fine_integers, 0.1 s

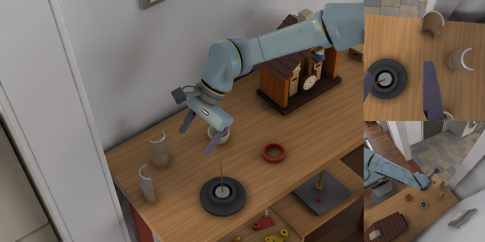R 577 495 193, 3 66 -75, 95 20 22, 66. Camera -135 897 1080, 60 -34 -72, -56 -82 -9
57685,49490,19286,-15665,-20999,-8224,6600

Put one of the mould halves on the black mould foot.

58917,51880,17921,-16672,-19158,-8770,6600
